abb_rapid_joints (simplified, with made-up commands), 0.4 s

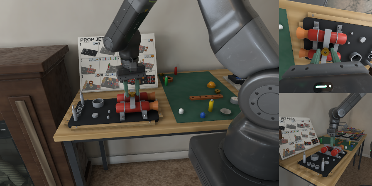R joints -43 42 94 0 44 -145, 444 273 885, 0 0 -100, -15 99 0, 34. Torso joints 470. Camera -235 312 1229, 89 -9 -45, -13 -99 -4
MoveAbsJ [-43.4,42.2,94.0,-0.3,43.7,-145.0], v10, fine, tool0;
g_MoveTo 33.9;
Set_torso [470.5];

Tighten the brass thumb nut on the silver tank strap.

MoveAbsJ [-43.3,42.2,93.8,-0.3,44.0,-147.4], v10, fine, tool0;
g_MoveTo 0.0;
